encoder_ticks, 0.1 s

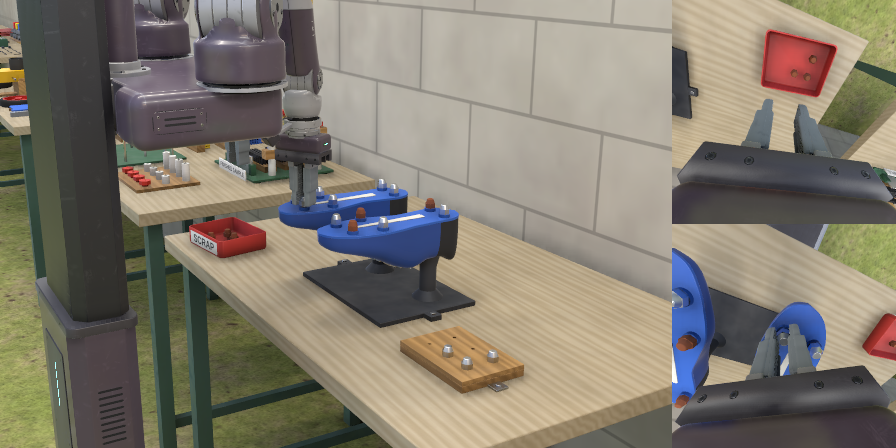R joints -49 24 70 67 0 19 17, 286 69 192, 0 0 -100, -53 85 0, 16. L joints 43 13 80 68 6 18 -41, 294 400 203, 3 -2 -100, -14 99 -2, 30. Torso joints 939. Base. Camera -439 -1363 641, 46 84 -30, 87 -49 -1
1493,2322,2846,2809,2045,2260,2242,16,2540,2200,2957,2826,2115,2249,1586,30,939,0,0,2048

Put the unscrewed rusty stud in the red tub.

1496,2327,2840,2813,2059,2260,2583,12,2496,2112,2976,2864,2108,2283,1365,30,938,0,0,2048
